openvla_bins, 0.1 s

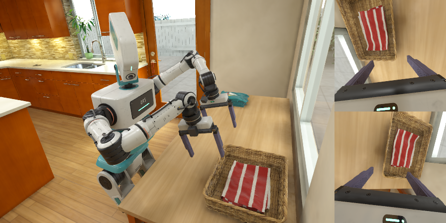R 162 174 853, 37 84 40, 84 -11 -53, 123. L 276 71 1050, 35 86 37, -84 11 53, 123. Base. Camera 1558, -8 -90 -42

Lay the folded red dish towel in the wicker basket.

123 122 130 129 128 128 254 121 124 126 128 127 127 254 128 128 128
